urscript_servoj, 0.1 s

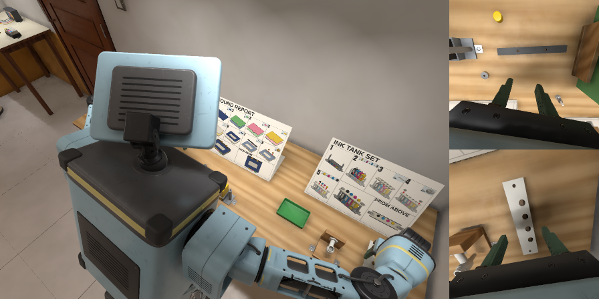R joints 103 76 -105 61 99 -69 -17, 419 -681 84, -1 -1 -100, 1 -100 1, 70. L joints 93 60 -87 118 76 -82 45, 418 279 113, 0 -1 -100, 23 97 -1, 46. Torso joints 448. Base. Camera -100 -359 1037, 52 37 -77, 58 -82 -1
servoj([1.7971, 1.3338, -1.8379, 1.0711, 1.7350, -1.1963, -0.2982]) # right
rq_move(92) # right
servoj([1.6314, 1.0464, -1.5208, 2.0529, 1.3329, -1.4371, 0.7829]) # left
rq_move(148) # left
set_torso([0.448])
set_base([0.000, 0.000, 0.0000])

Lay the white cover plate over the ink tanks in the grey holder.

servoj([1.7432, 1.3043, -1.8384, 1.0372, 1.7578, -1.1415, -0.3087]) # right
rq_move(78) # right
set_base([0.000, 0.000, 0.0001])
